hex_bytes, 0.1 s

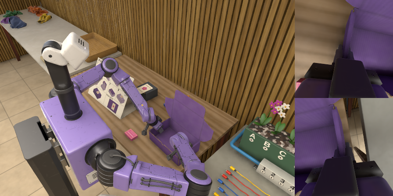R 198 1018 738, 34 90 27, 62 0 -78, 14. L 46 1014 930, 34 90 27, 62 0 -78, 13. Base. Camera 1043, -2 63 78, 100 3 0

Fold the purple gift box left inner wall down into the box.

800800800800800800E0B800800800800800800EF7800800800
